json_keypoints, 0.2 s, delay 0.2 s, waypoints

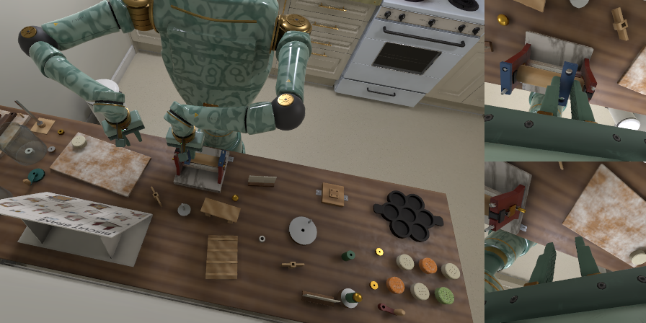R 357 -223 219, -8 0 -100, 59 -80 -5, 30. L 366 -24 209, -1 1 -100, 1 -100 -1, 17. Base. Camera 804 178 1014, -49 -2 -87, -17 98 8
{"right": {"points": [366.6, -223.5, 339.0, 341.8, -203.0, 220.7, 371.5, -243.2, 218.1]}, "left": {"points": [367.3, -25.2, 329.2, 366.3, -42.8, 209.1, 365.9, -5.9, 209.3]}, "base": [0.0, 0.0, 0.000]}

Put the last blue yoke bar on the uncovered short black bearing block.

{"right": {"points": [366.4, -223.1, 339.4, 341.4, -202.0, 221.2, 371.7, -243.1, 218.5]}, "left": {"points": [325.1, -82.0, 316.2, 324.4, -92.0, 196.2, 324.3, -72.0, 196.2]}, "base": [0.1, 0.3, 0.000]}
